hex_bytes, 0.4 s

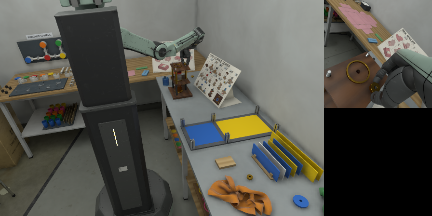R 137 622 1593, 0 100 0, -51 0 86, 10, tips 15 34 149, 25 74 150, 8 54 85, -13 50 74. Base. Camera 885, -4 54 84, 100 7 0

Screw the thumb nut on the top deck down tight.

800800800800800800DE380B75781C7D68A8827800800800800800800800800800
